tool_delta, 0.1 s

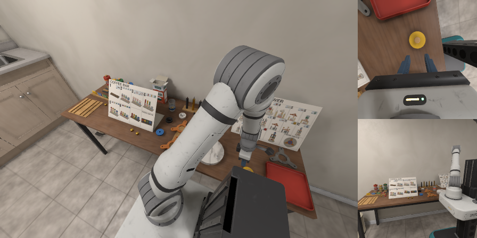R 353 654 304, 21 97 -13, -54 1 -84, 38. Base. Head -66 47. Camera 757, 0 73 68, 100 0 0

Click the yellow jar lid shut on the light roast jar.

R530512516498501508500 B500500500 E500500
